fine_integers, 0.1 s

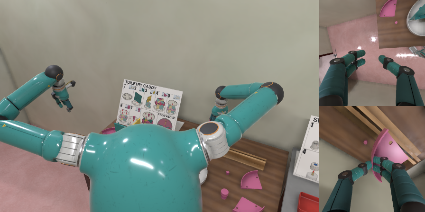R 498 -393 899, 18 -5 -98, -13 99 -7, 0, tips 0 -7 144, 12 8 146, -12 8 146. L 429 407 1100, 33 12 -94, -62 -72 -31, 30, tips 0 24 146, 12 -23 147, -12 -23 147. Base. Camera -600 -54 1753, 84 -1 -55, -3 -100 -3
49834,-39319,89871,-2011,29547,-858,0,0,-702,14449,1151,802,14619,-1151,781,14605,42910,40715,109991,-26856,10441,-3922,2990,0,2423,14569,1151,-2277,14658,-1152,-2277,14658,0,0,0

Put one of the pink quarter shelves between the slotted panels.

50242,-33707,90270,-2257,29522,-706,30,0,2035,12670,1151,-1367,13401,-1151,-1382,13388,42892,40722,109910,-26869,10450,-3908,2962,0,2375,14581,1152,-2271,14694,-1151,-2271,14694,-13,-4,0
